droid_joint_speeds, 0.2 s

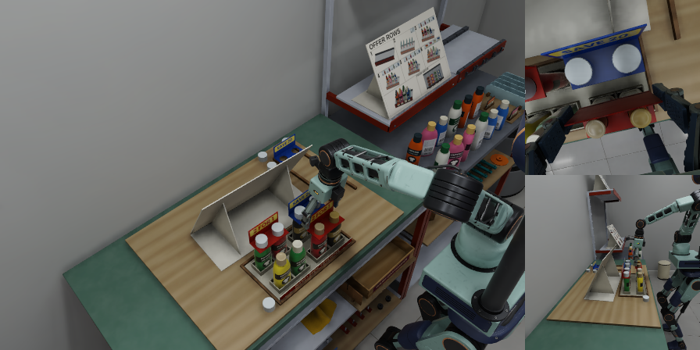R joints -92 44 -81 114 50 58 -10, 428 226 160, 15 0 -99, 0 -100 0, 115. Torso joints 375. Base. Camera -187 918 1239, 56 -44 -70, -66 -75 -6

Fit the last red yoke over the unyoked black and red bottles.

[-0.02, 0.00, -0.01, 0.02, 0.01, -0.02, 0.00, 0.21, 0.000, 0.000, 0.000, 0.00]
